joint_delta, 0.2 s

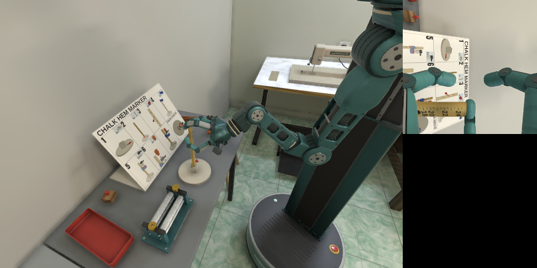R joints 47 4 126 21 -77 16, 462 -338 1047, 72 -69 2, -35 -33 88, 47, tips 0 -32 136, 28 16 136, -28 16 137. Torso joints 665. Base. Camera 716 137 1462, -44 -64 -63, -80 60 -5

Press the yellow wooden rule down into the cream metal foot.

R505507512516477521499i500500500m501500499 B500500500
